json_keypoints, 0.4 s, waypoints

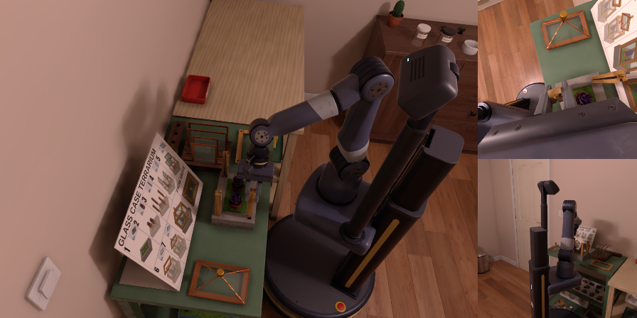R 268 327 181, -18 40 -90, 91 42 1, 20. Base. Camera 8 924 1143, 30 -57 -77, -85 -52 5
{"arm": {"points": [289.4, 279.0, 288.6, 250.1, 318.9, 180.7, 286.0, 335.5, 181.0]}, "base": [0.0, 0.0, 0.000]}

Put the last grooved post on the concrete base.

{"arm": {"points": [289.3, 278.5, 286.9, 258.8, 322.7, 179.1, 276.9, 331.2, 179.3]}, "base": [0.1, 0.0, 0.000]}
